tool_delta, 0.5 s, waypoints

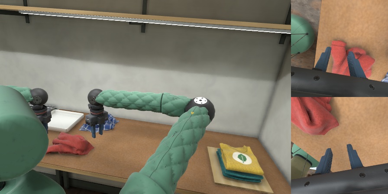R -218 566 908, 0 100 0, 64 0 77, 35. L -496 574 883, 0 100 0, 15 0 99, 40. Base. Camera 680, 3 35 94, 100 -7 0

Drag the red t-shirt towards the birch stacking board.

R506495512499501508500 L496491514500500500500 B500500500
